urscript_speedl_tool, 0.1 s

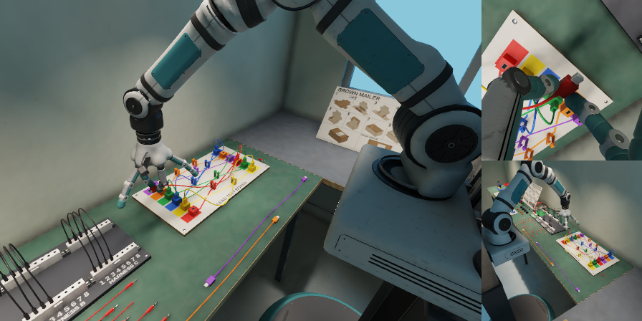R -215 459 564, 0 100 0, -68 0 73, 82, tips 0 -18 146, 111 -36 130, 6 10 146, -69 95 129, -110 -36 131. Base. Camera 1367, 4 54 84, 100 -7 0

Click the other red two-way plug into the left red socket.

speedl(in_tool([-0.125, -0.011, -0.006, 0.00, 0.00, 0.00]), a=5)
rq_move(147)
set_thumb([0.000, 0.000, 0.000])
set_index([0.000, 0.000, 0.000])
set_middle([0.000, 0.000, 0.000])
set_ring([0.000, 0.000, 0.000])
set_little([0.000, 0.000, 0.000])
set_base([0.000, 0.000, 0.00])
